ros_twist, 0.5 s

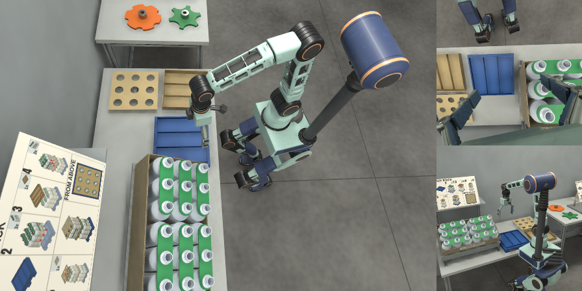R 430 36 985, 0 0 -100, 0 100 0, 138. Base. Camera 581 507 1941, -20 -37 -91, -95 29 9

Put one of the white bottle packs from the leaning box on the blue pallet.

twist: {linear: {x: 0.000, y: 0.000, z: 0.000}, angular: {x: 0.00, y: 0.00, z: 0.00}}
gripper: {position: 0.138}
cmd_vel: {linear: {x: 0.081, y: 0.111}, angular: {z: -0.367}}
